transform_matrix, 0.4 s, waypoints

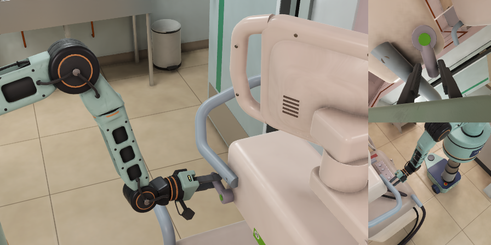R 5 -737 994, 6 -98 -17, 38 18 -91, 32. Camera -856 -324 1842, 78 -28 -57, -35 -94 -1
matrix: -0.922 0.382 0.062 0.005 0.007 0.177 -0.984 -0.737 -0.387 -0.907 -0.166 0.994; gripper: 0.032

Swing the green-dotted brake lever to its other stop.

matrix: -0.960 0.275 0.055 0.014 0.029 0.295 -0.955 -0.687 -0.279 -0.915 -0.291 1.011; gripper: 0.057
